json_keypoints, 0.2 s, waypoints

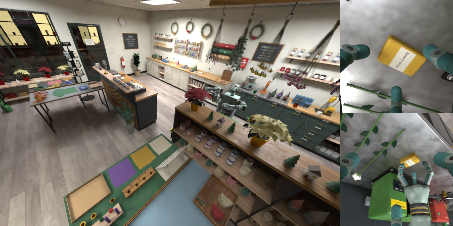R 418 -126 234, 34 29 -89, -22 95 23, 110, tips 0 -63 147, 55 32 147, -54 32 147. L 533 69 65, 0 -1 -100, 64 77 0, 81, tips 0 49 146, 42 -24 146, -42 -24 146. Base. Camera 2331 495 1268, -59 -54 -60, -71 70 6
{"right": {"points": [376.9, -160.9, 341.0, 432.1, -187.3, 219.1, 404.0, -64.2, 248.8], "thumb": [0.0, -62.8, 146.6], "index": [54.6, 31.7, 146.8], "middle": [-54.0, 31.7, 147.0]}, "left": {"points": [533.5, 69.7, 185.2, 565.8, 107.9, 64.9, 500.8, 30.2, 65.4], "thumb": [0.0, 48.6, 146.3], "index": [42.0, -24.2, 146.3], "middle": [-42.2, -24.3, 146.4]}, "base": [0.0, 0.0, 0.000]}

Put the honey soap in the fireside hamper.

{"right": {"points": [376.7, -161.1, 341.1, 431.8, -187.4, 219.2, 403.7, -64.3, 248.9]}, "left": {"points": [534.3, 68.0, 177.9, 566.7, 106.3, 57.7, 501.6, 28.5, 58.2], "thumb": [0.0, 48.9, 146.3], "index": [42.4, -24.3, 146.3], "middle": [-42.5, -24.1, 146.4]}, "base": [0.1, 0.0, 0.000]}
